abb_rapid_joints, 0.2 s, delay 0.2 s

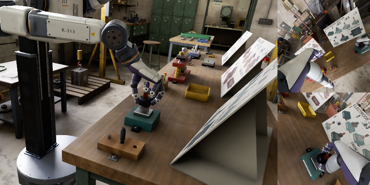R joints 77 56 -80 78 90 -51 -11, 658 -333 929, 0 0 -100, 87 50 0, 32, tips 15 24 124, 25 71 125, 7 72 125, -10 41 57, -21 41 51. L joints 123 9 -82 84 85 -97 75, 517 -58 1269, 0 0 -100, -100 0 0, 96, tips 15 12 123, 21 -106 124, 4 -106 125, -13 -107 122, -28 -104 102. Torso joints 684. Camera 832 -931 1192, -29 89 -36, 93 35 10
T_ROB_R: MoveAbsJ [76.9,56.2,-80.2,78.2,89.7,-51.1,-10.9], vmax, fine, tool0;
T_ROB_R: g_MoveTo 32.4;
T_ROB_R: Set_thumb [15.4,24.2,124.0];
T_ROB_R: Set_index [24.6,70.9,125.4];
T_ROB_R: Set_middle [6.7,72.1,124.9];
T_ROB_R: Set_ring [-9.6,41.5,56.8];
T_ROB_R: Set_little [-21.5,41.2,51.3];
T_ROB_L: MoveAbsJ [123.2,8.8,-82.1,83.8,85.5,-96.8,74.6], vmax, fine, tool0;
T_ROB_L: g_MoveTo 96.0;
T_ROB_L: Set_thumb [15.1,12.0,123.1];
T_ROB_L: Set_index [21.1,-105.7,124.2];
T_ROB_L: Set_middle [4.0,-106.2,125.3];
T_ROB_L: Set_ring [-12.5,-106.9,121.6];
T_ROB_L: Set_little [-28.1,-104.4,102.2];
Set_torso [683.6];

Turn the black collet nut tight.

T_ROB_R: MoveAbsJ [77.0,54.7,-81.4,89.1,54.0,-63.5,53.4], vmax, fine, tool0;
T_ROB_R: g_MoveTo 17.4;
T_ROB_R: Set_thumb [17.7,48.6,116.1];
T_ROB_R: Set_index [22.4,57.6,122.0];
T_ROB_R: Set_middle [6.1,61.0,120.9];
T_ROB_R: Set_ring [-10.6,42.5,55.8];
T_ROB_R: Set_little [-21.0,41.0,51.3];
T_ROB_L: MoveAbsJ [123.1,8.7,-82.2,83.8,85.4,-96.8,74.6], vmax, fine, tool0;
